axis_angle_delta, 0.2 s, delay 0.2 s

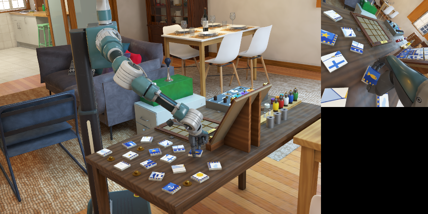R 400 -508 832, 0 -1 -100, 41 91 -1, 50, tips 15 14 124, 24 80 126, 6 79 125, -10 41 57, -21 41 52. Base. Camera 103 -1989 1605, 10 93 -34, 99 -13 -7

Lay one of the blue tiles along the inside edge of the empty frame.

position: 0.7 12.0 1.0; rotation: 0.05 -0.06 -1.00 3.8; gripper: 3.6; thumb: 0.1 1.4 -0.2; index: 0.0 -0.6 0.0; middle: 0.0 -0.7 -0.1; ring: 0.0 0.2 -0.1; little: 0.0 0.1 -0.1
base: 0.0 0.0 0.0
